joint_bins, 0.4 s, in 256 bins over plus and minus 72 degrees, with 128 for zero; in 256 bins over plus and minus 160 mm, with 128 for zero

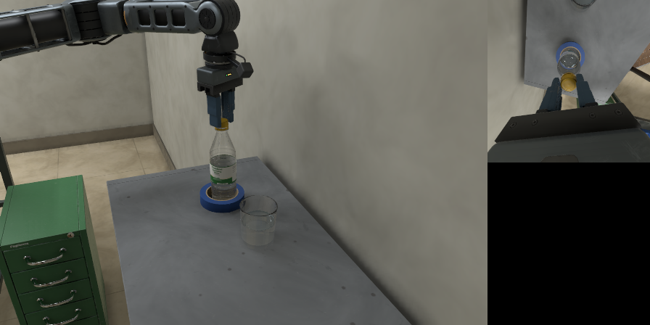R joints 6 93 85 93 88 94 8, 689 -441 222, 2 -1 -100, -96 29 -2, 31. Torso joints 412. Camera -74 -826 560, 81 35 -47, 40 -92 1

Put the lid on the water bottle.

128 128 128 128 128 128 192 0 128
